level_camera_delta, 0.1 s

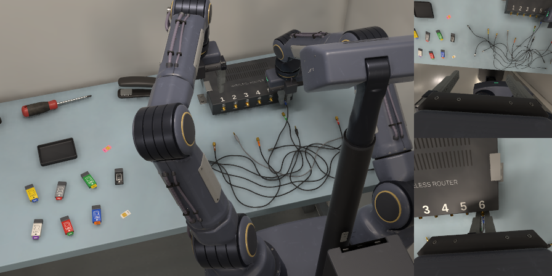R 201 1411 1381, 1 99 11, 97 -4 25, 7. L -43 1099 1102, 0 100 0, 97 0 24, 110. Camera 1446, -1 75 66, 100 1 0

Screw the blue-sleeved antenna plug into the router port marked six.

R501500501495500519493 L500500500500500500500
